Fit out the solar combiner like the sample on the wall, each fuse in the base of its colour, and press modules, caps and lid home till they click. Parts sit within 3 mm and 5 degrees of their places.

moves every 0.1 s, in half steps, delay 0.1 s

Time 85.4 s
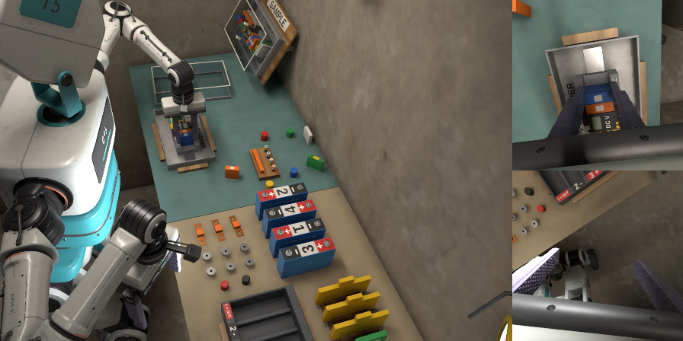C548 R462735367500600500462500407128e421697311 L456786533500600500405500470043e402706584

hold
hold
L499496503500500500510
hold
hold
hold
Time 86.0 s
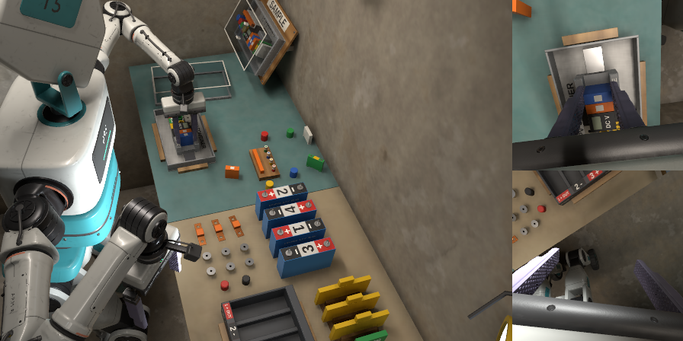C548 R462734367500600500462500407128e421697311 L456785533500600499405500470053e402706584

hold
hold
L502498499
L501488497
L503476497
L512464491500502500500
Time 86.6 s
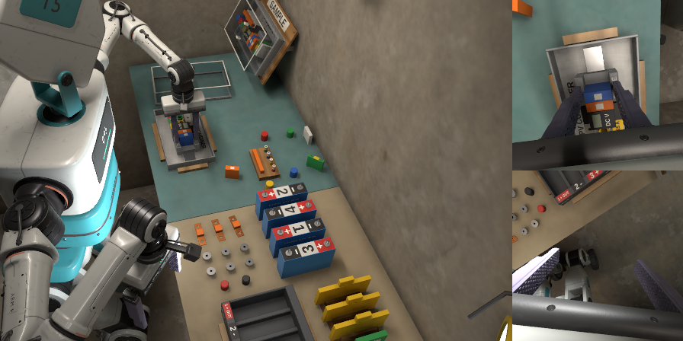C548 R462734367500600500462500407128e421697311 L456783533500600499405500470053e402706584

L527462481500508500505
L549476465500514500500e570516489
L567496451501518502500
L580508445502522499500
L580516440500524500500
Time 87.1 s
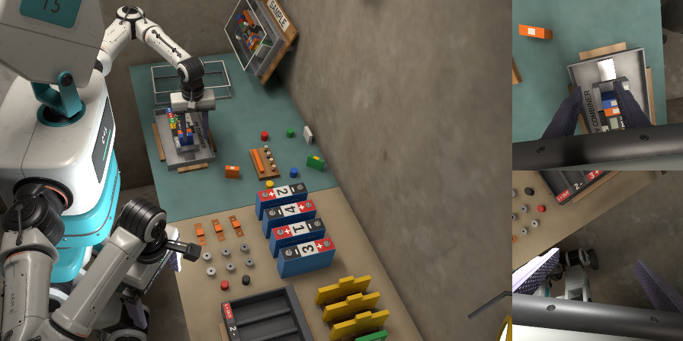C548 R462734367500600500462500407128e421697311 L469777524500600500402500481058e422711579

L580518440500524500500
L581518442499522498500
L576516446499520498500
L567514451501518497500
L549510465501514497500
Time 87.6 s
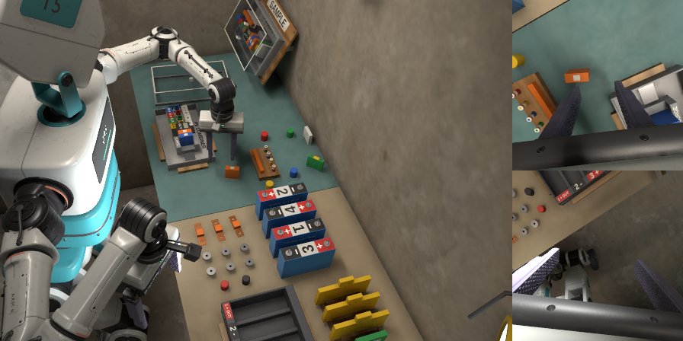C548 R462734367500600500462500407128e421697311 L490782508499600500400499503058e445718564

L527506481499508498500
L512502493
hold
hold
hold
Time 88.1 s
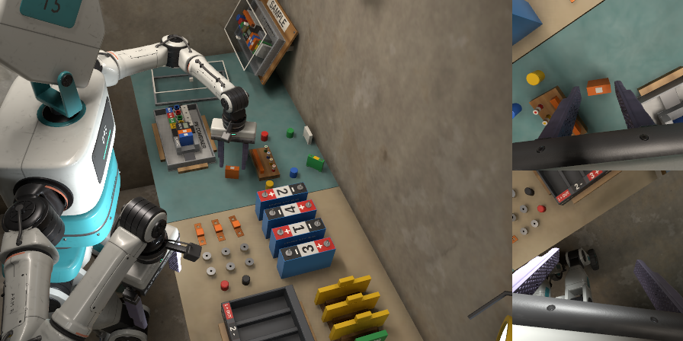C548 R462734367500600500462500407128e421697311 L496783504500600500400500508058e448718562

L497520503
L498538505
L499542503
L500534500e496506501
L500522500
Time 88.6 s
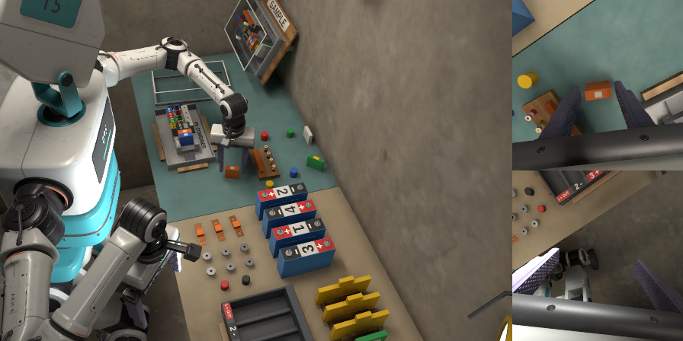C548 R462734367500600500462500407128e421697311 L495791505500600500400500508058e447721562

L501512502
hold
hold
L500500500499500498477
hold
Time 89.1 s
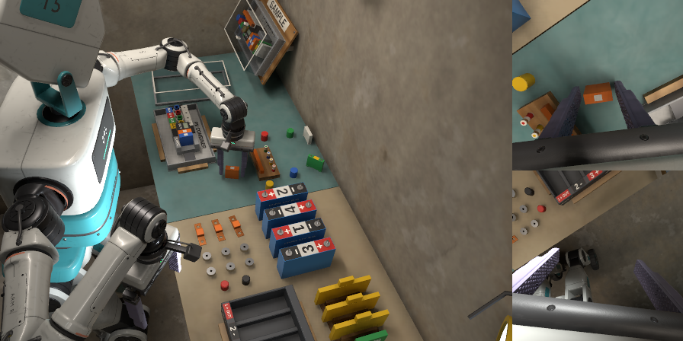C548 R462734367500600500462500407128e421697311 L496793505500600500400500508058e446721562

hold
hold
L499498498
L499486498
L496470501500498500500
